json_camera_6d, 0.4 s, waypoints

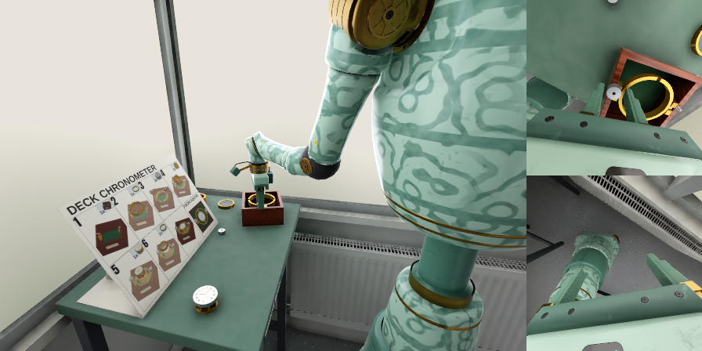R 527 44 851, 2 93 37, 88 -18 43, 110. L -11 97 937, 3 93 36, -14 -35 93, 36. Base. Camera 517, -2 -93 -36
{"right": {"position": [0.527, 0.044, 0.851], "rotation": [-0.465, -0.315, 0.827, 0.885, -0.185, 0.428], "gripper": 0.110}, "left": {"position": [-0.011, 0.097, 0.937], "rotation": [-0.990, 0.073, -0.119, -0.138, -0.353, 0.925], "gripper": 0.036}, "base": [0.000, 0.000, 0.000]}

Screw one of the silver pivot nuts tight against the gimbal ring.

{"right": {"position": [0.526, 0.044, 0.851], "rotation": [-0.466, -0.315, 0.827, 0.885, -0.184, 0.428], "gripper": 0.110}, "left": {"position": [-0.011, 0.097, 0.937], "rotation": [-0.939, -0.106, 0.328, 0.344, -0.342, 0.874], "gripper": 0.013}, "base": [0.000, 0.000, 0.000]}
